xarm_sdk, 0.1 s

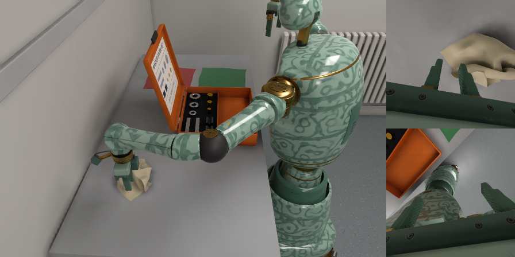R 294 -187 367, 0 0 -100, 0 -100 0, 110. L 438 639 68, -1 1 -100, 57 -82 -1, 31. Base. Camera -151 1086 861, 45 -64 -62, -83 -56 -2
right.set_servo_cartesian([293.9, -187.4, 366.6, -180.0, 0.1, 0.0])
right.set_gripper_position(850)
left.set_servo_cartesian([437.7, 639.4, 67.8, -179.4, 0.2, 34.7])
left.set_gripper_position(240)
base.move(0.0, 0.0, 0.0)

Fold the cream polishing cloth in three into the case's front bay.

right.set_servo_cartesian([293.8, -187.5, 366.6, -180.0, 0.1, 0.0])
left.set_servo_cartesian([437.8, 640.5, 50.2, -179.4, 0.2, 34.7])
